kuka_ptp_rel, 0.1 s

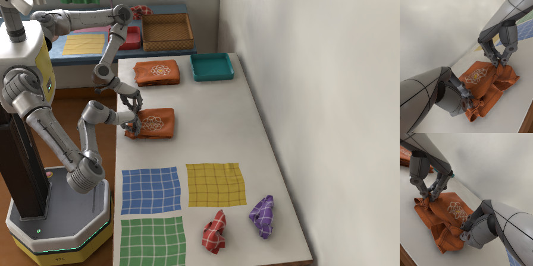R joints 39 52 -86 141 -12 -83 88, 460 -105 44, 26 7 -96, 93 24 27, 0, tips 17 42 134, 26 53 135, 7 54 136, -11 51 132. L joints 73 45 -118 137 -9 -77 114, 468 37 43, 24 -11 -96, -88 40 -26, 0, tips 17 -41 134, 26 -53 135, 8 -54 136, -11 -51 132. Torso joints 676. Base. Camera 544 -1497 1288, 11 73 -68, 99 -14 2

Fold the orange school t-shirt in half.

L: PTP_REL {A1 -0.02, A2 -0.04, A3 0.10, A4 -0.29, A5 0.07, A6 0.25, A7 -0.02}
L: GRIP(0.4)
